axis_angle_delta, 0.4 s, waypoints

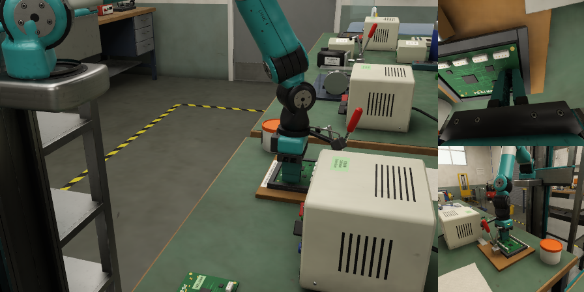R 639 152 39, -1 0 -100, 0 -100 0, 9. Camera 780 -763 495, -30 87 -39, 95 32 -2

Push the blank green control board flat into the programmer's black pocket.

position: 0.0 0.0 -0.1; rotation: 0.44 -0.90 -0.01 0.5; gripper: 2.4
